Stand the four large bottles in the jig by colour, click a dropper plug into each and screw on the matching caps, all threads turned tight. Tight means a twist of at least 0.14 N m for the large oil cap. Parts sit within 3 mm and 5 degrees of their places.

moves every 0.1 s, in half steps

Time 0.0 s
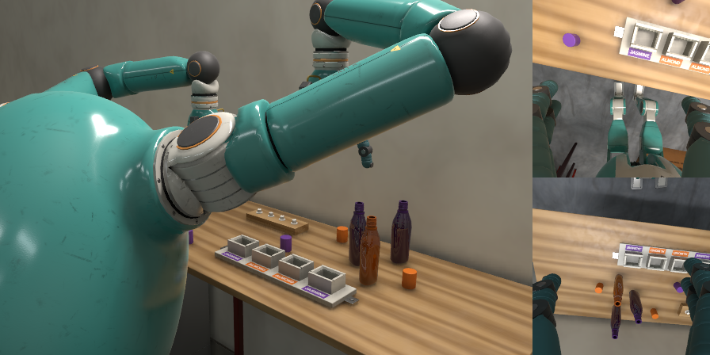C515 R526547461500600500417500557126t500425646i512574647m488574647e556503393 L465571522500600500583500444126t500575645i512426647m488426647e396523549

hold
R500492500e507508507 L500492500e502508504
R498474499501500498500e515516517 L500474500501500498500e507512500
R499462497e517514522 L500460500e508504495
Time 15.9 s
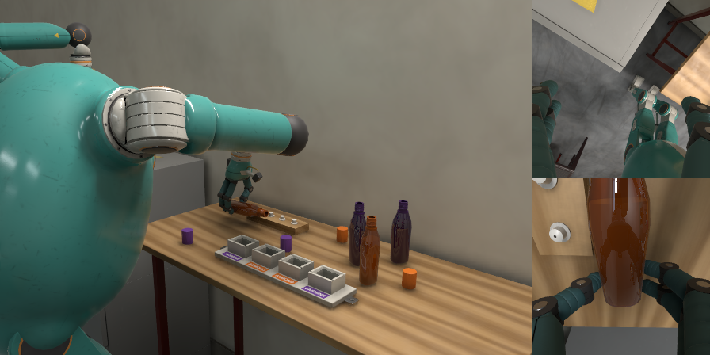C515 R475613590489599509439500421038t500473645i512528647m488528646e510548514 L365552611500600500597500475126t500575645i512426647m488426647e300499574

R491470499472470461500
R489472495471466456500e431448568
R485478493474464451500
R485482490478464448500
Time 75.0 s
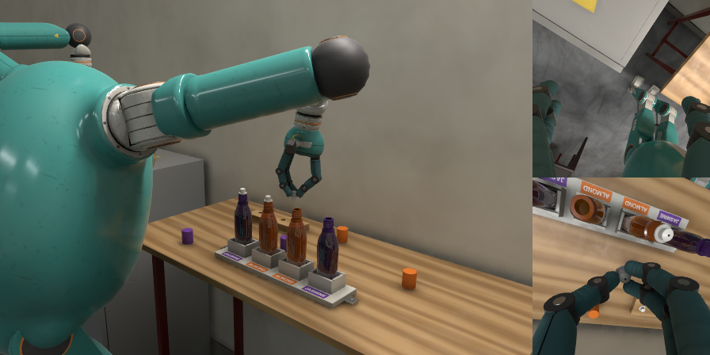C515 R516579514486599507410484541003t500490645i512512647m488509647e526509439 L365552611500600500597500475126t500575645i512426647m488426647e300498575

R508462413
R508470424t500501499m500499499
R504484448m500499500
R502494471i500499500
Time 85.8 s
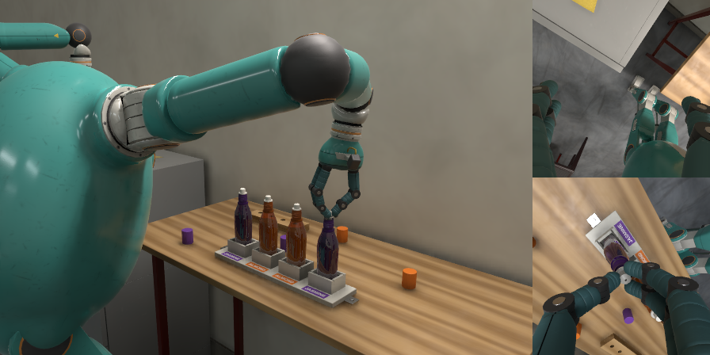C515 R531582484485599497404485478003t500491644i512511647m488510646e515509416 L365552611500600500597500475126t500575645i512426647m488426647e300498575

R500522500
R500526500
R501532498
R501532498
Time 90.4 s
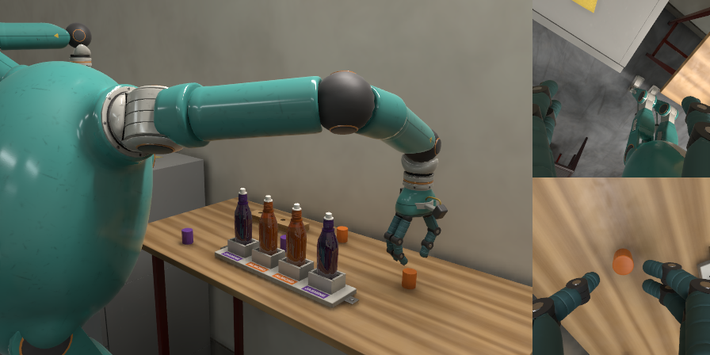C515 R576608488500600500409500459046t500468645i512531646m488531646e528522437 L365552611500600500597500475126t500575645i512426647m488426647e300498575

R500542500
R500548500t500504500i500496500m500496500
R500542500t500505500m500495500
R500530500i500496500
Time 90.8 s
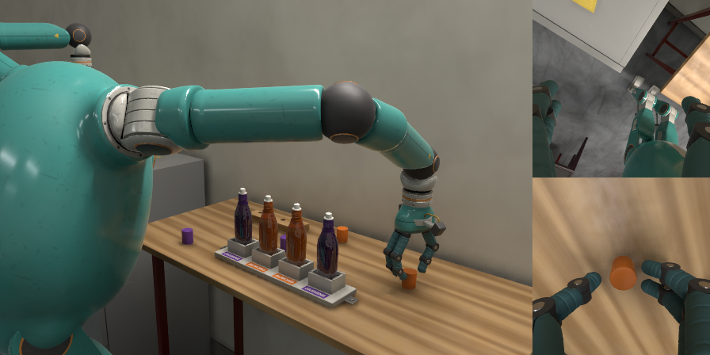C515 R575617488500600500409500459040t500471645i512528646m488528646e529526439 L365552611500600500597500475126t500575645i512426647m488426647e300498575

Rt500505500i500496500m500495500
R500504500t500505500i500496500m500495500
Rt500505500i500496500m500495500
Rt500505500i500496500m500495500
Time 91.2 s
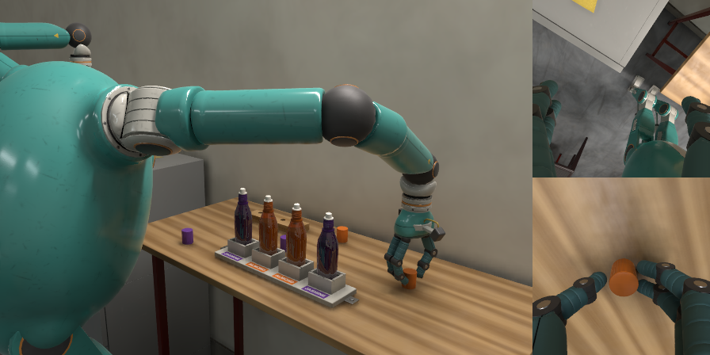C515 R575619488500600500409500459030t500477645i512524646m488523646e530527439 L365552611500600500597500475126t500575645i512426647m488426647e300498575

Rt500505500i500496500m500495500
Rt500504500i500496500m500495500
Rt500505500i500496500m500495500
Rt500499500i500496500m500501500
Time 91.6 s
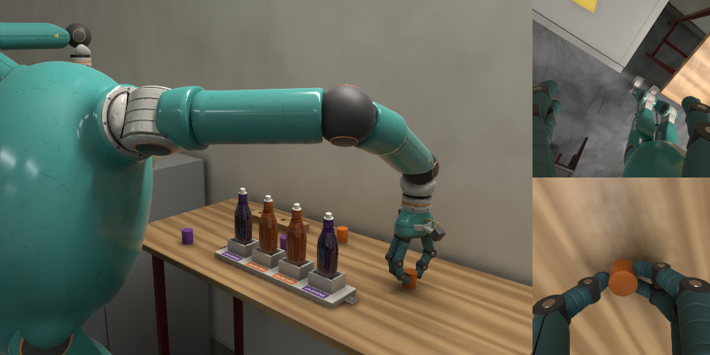C515 R575619488500600500409500459022t500480646i512520646m488519647e530527439 L365552611500600500597500475126t500575645i512426647m488426647e300498575

R500498500t500501499i500501500m500499499
R500490500t500508497i500496499m500494498
R497478501t500515494i500492497m500489496
R485460505500494500500t500513496
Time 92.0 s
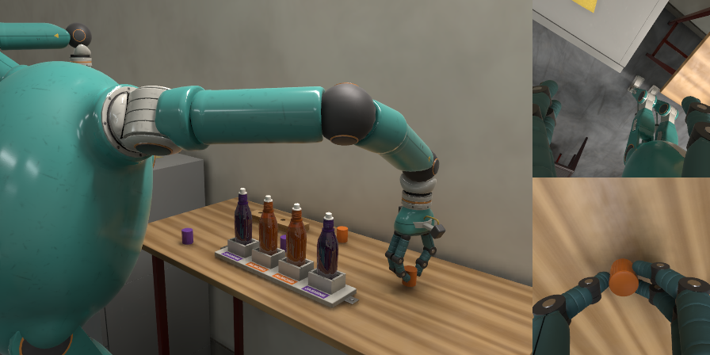C515 R575617488500600500409500459020t500482645i512519646m488519646e529526438 L365552611500600500597500475126t500575645i512426647m488426647e300498575

R471446512499488502500i500491497m500489497
R449438520499478502500
R431434527499472502500
R421434531498468503500
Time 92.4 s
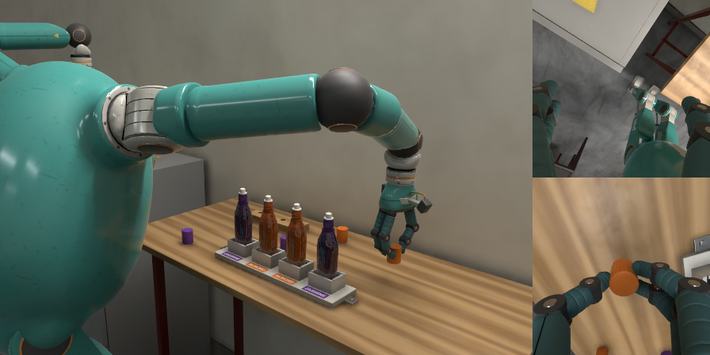C515 R565604493499600500416499446020t500482645i512519646m488518647e527520433 L365552611500600500597500475126t500575645i512426647m488426647e300498575

R420436532498466503500t500513495i500490497m500488496
R420438532498466503500t500515494i500489496m500487495
R419438531496468502500t500516493i500488496m500486495e494476498
R419438531498466503500e497478505
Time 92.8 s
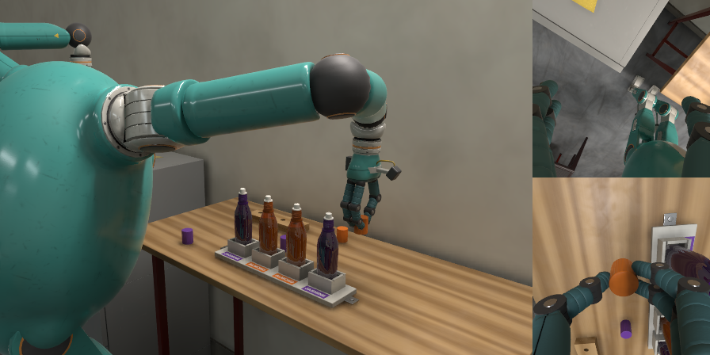C515 R548590500499600498432497427019t500482645i512519646m488518646e525515432 L365552611500600500597500475126t500575645i512426647m488426647e300498575

R420438530498466503500e497478508
R417440526499466502500
R414442524500464500500
R410446512499462502500
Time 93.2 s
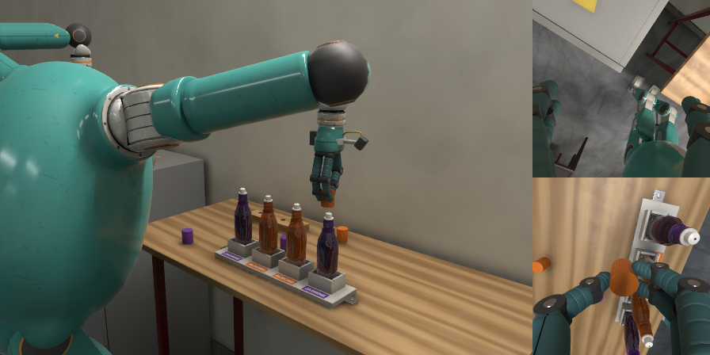C515 R530577505499600496453496412019t500482645i512519646m488518647e525510433 L365552611500600500597500475126t500575645i512426647m488426647e300498575

R411454498499462502500
R422474477501468503500
R439494462501476503500
R462506467499484502500
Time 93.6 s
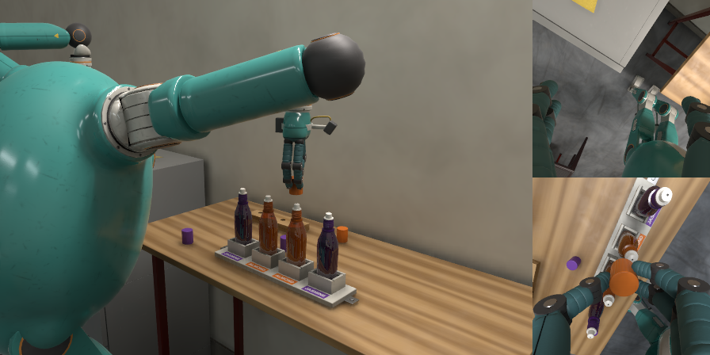C515 R513571501499600496475496403019t500482645i512519646m488518647e523508429 L365552611500600500597500475126t500575645i512426647m488426647e300498575

R480510483500490500500
R494508494
R498504499
hold
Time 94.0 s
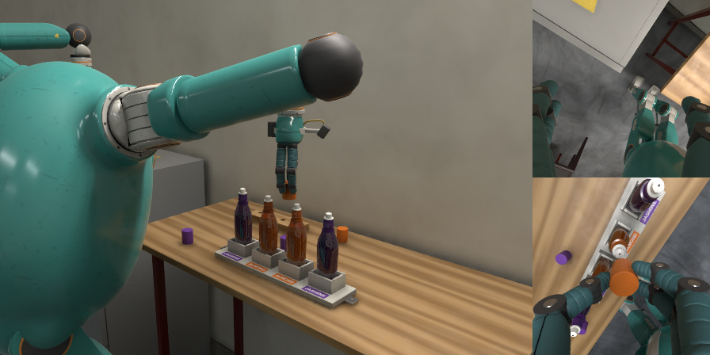C515 R511572499500600496480496402019t500482645i512519646m488518647e522508427 L365552611500600500597500475126t500575645i512426647m488426647e300498575

hold
R512506500
R522514499
R523526498
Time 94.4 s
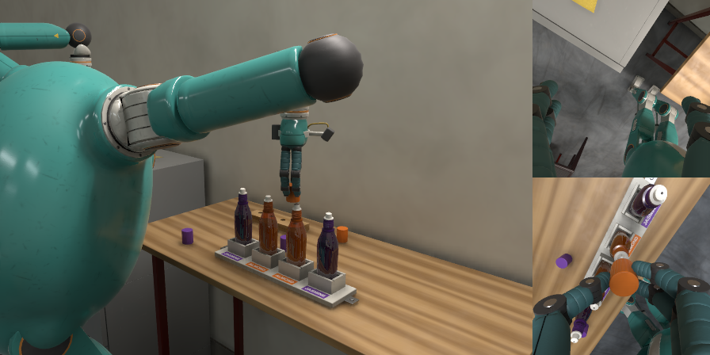C515 R513574499499600496480496402019t500482645i512519646m488518647e522508427 L365552611500600500597500475126t500575645i512426647m488426647e300498575

R515532498501500503500
R508532498
R503528499
R499522502
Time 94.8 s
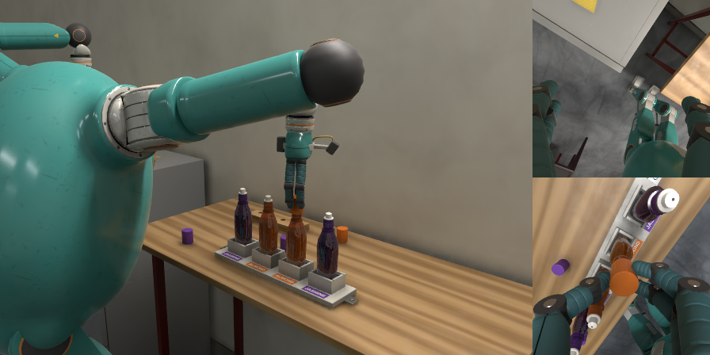C515 R515581499498600497480496402019t500482645i512519646m488518647e522510427 L365552611500600500597500475126t500575645i512426647m488426647e300498575

R500516500501504498500
R500510500501524498500
R503506499500552500500
R503506499499582502500
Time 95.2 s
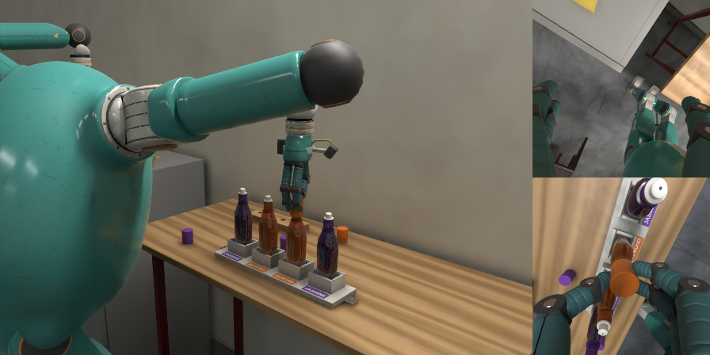C515 R515582499498600497455497411019t500483645i512519646m488518646e522511427 L365552611500600500597500475126t500575645i512426647m488426647e300498575

R503506499500604500500
R501506498500614500500
R502506497500616500500e494492491
R502506497500616500500
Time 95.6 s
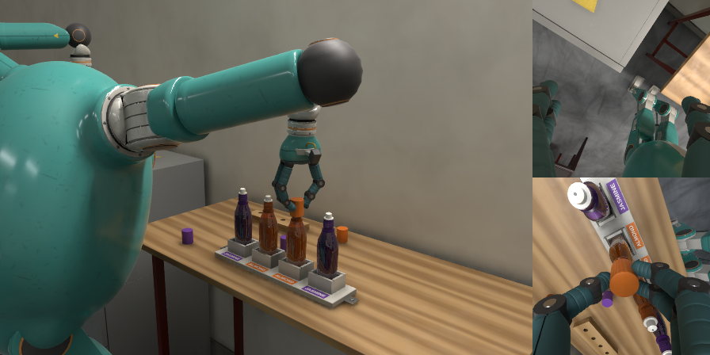C515 R516582498497600500404497472019t500483645i512519646m488518646e521510425 L365552611500600500597500475126t500575645i512426647m488426647e300498575

R499506497500616500500
R499506497500618500500
R499506497500618500500
R499506497502616501500
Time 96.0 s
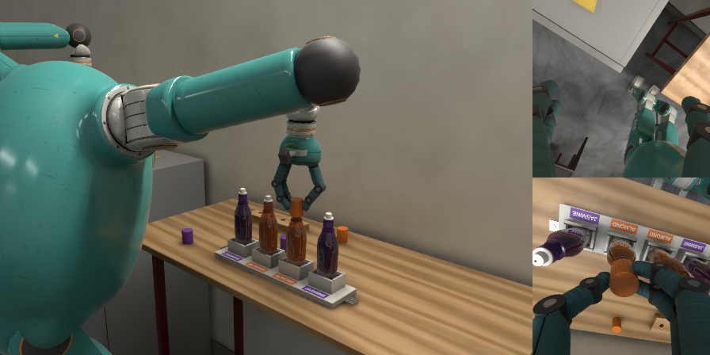C515 R515582498498600502416497553019t500483645i512519646m488518646e520509423 L365552611500600500597500475126t500575645i512426647m488426647e300498575

R499506497502616501500
R497506498500618500500
R496506500499618502500
R497506501499616502500
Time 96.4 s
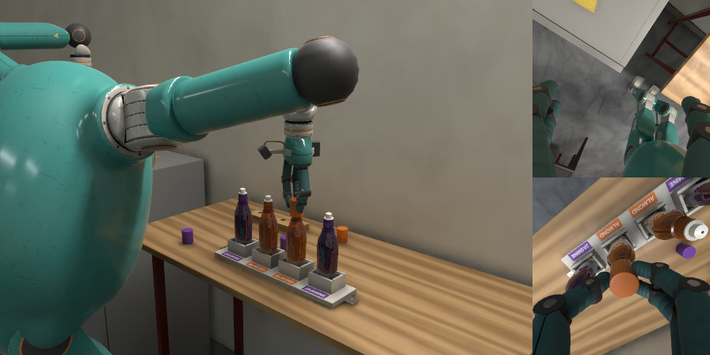C515 R515582498500600504485496599019t500483645i512519646m488518646e519509422 L365552611500600500597500475126t500575645i512426647m488426647e300498575

R497506501500616500500t500515495i500487496
R497506501500616500500
R497506501500618500500e503496507
R499506502500618500500
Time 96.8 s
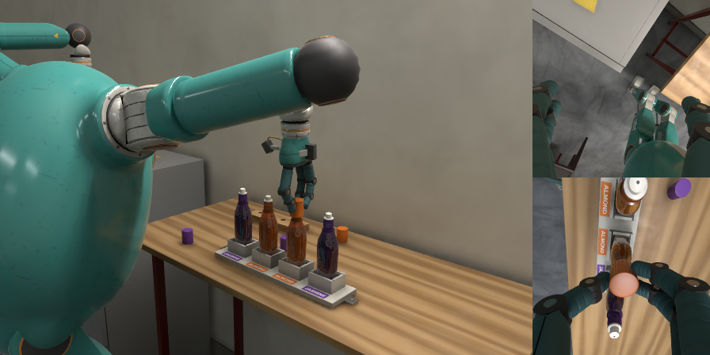C515 R514582498503600502564496577019t500482645i512518646m488518646e520509423 L365552611500600500597500475126t500575645i512426647m488426647e300498575

R499506502500616500500
R499506502500616500500
R501506503500618500500
R501506503500618500500
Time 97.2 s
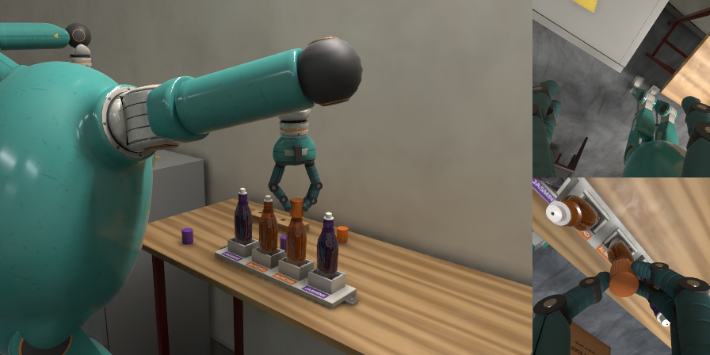C515 R514582498504600499600496503019t500482645i512518646m488518646e521510425 L365552611500600500597500475126t500575645i512426647m488426647e300498574

R501506503500616500500
R501506503500616500500e505496508
R502506501500614500500
R502504501500594500500
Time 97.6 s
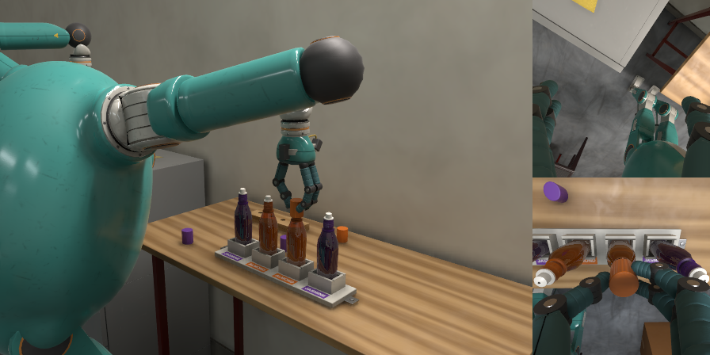C515 R514582499502600497570496429019t500482645i512518646m488518646e522509427 L365552611500600500597500475126t500575645i512426647m488426647e300498575

R502504501500570500500
R502506501500540500500
hold
hold
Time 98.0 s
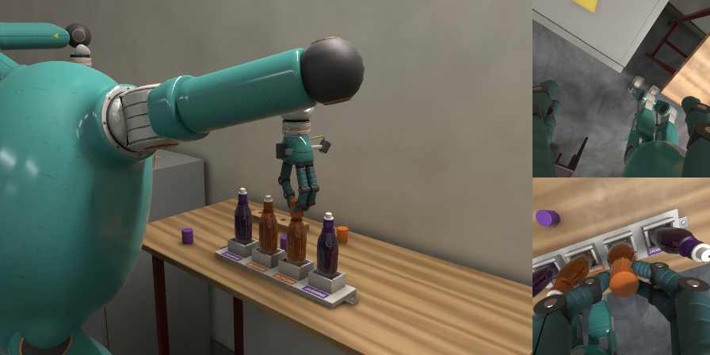C515 R515582499501600497551497414020t500482645i512519646m488518647e522510427 L365552611500600500597500475126t500575645i512426647m488426647e300498575

R500504500t500511496i500491497m500489497
R500502500t500504499i500497499m500496499
Rt500499500i500501500m500501500
R500502500500496500500t500498500i500502500m500502500
R500502500500476500500t500497500i500503500m500503500
R499502497500450500500t500496500i500504500m500504500
R499502497500420500500t500494500i500505500m500505500
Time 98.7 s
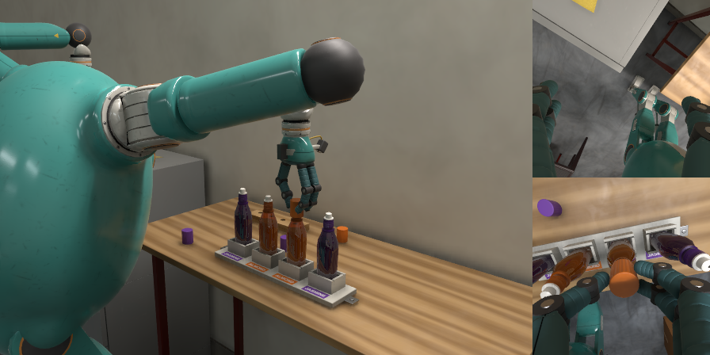C515 R514583499502600497566497425026t500479645i512522646m488522647e522510427 L365552611500600500597500475126t500575645i512426647m488426647e300498575

R499500497500398500500i500503500
R498500499500386500500m500502500
R498500499500384500500
R499500497500384500500
